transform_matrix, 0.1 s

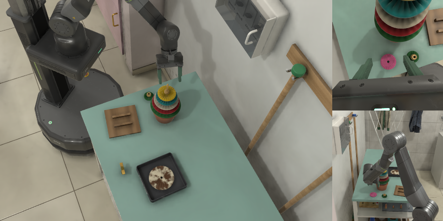R 579 -14 105, 26 -38 -89, -82 -57 0, 76. Base. Camera 887 -887 1454, -17 47 -87, 91 42 5
matrix: 0.509 -0.821 0.259 0.579 -0.730 -0.571 -0.375 -0.014 0.456 0.002 -0.890 0.105; gripper: 0.076
base: 0.000 0.000 0.000

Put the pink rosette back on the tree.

matrix: 0.510 -0.820 0.261 0.579 -0.731 -0.573 -0.371 -0.012 0.454 -0.002 -0.891 0.060
